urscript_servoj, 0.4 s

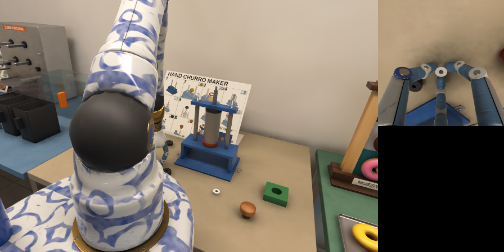R joints -21 47 4 116 -10 18 13, 424 164 15, 0 0 -100, 94 33 0, 22, tips 0 -18 146, 17 9 146, -17 10 147. Torso joints 579. Base. Camera -162 -204 511, 83 34 -44, 40 -91 5
servoj([-0.3653, 0.8133, 0.0689, 2.0290, -0.1659, 0.3090, 0.2310])
rq_move(216)
set_thumb([0.000, -0.018, 0.146])
set_index([0.017, 0.009, 0.146])
set_middle([-0.017, 0.010, 0.147])
set_torso([0.579])
set_base([0.000, 0.000, 0.0000])

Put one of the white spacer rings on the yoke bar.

rq_move(250)
set_thumb([0.000, -0.012, 0.144])
set_index([0.009, 0.005, 0.143])
set_middle([-0.008, 0.005, 0.143])
set_base([0.000, 0.000, 0.0001])
